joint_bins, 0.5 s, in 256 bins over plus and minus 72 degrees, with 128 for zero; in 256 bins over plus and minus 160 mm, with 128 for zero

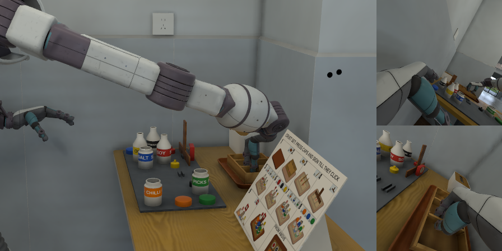R joints 76 47 -74 47 121 -56 -74, 812 -468 42, 0 6 -100, 58 81 5, 4, tips 21 46 154, 35 69 155, 9 71 154. L joints -27 29 -4 134 80 -11 0, 373 115 140, 35 -85 -38, -92 -25 -29, 119, tips 21 14 152, 30 -130 154, 6 -130 154. Torso joints 530. Base. Camera -662 -1641 672, 68 69 -25, 72 -70 2

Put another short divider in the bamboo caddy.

132 135 123 142 126 135 143 49 129 119 127 127 137 127 128 136 128 128 128 128 128 129 128 128 255 128 128 128 128 128 128 128 128 128 128 128 128 128
